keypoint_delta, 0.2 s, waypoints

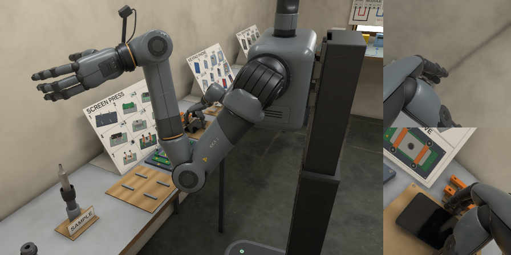R -4 723 1343, 0 100 0, -86 0 51, 81, tips 17 -2 124, 28 95 125, 6 96 125, -13 40 67. L -301 198 646, -94 17 31, 28 -16 95, 96, tips 17 13 122, 29 -106 123, 6 -107 125, -18 -107 121. Base. Camera 1545, -1 48 88, 100 3 0

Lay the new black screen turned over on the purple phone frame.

R500500500504501498496500503t500500500i500500500m500500500r500500499 L500500499 B500500500
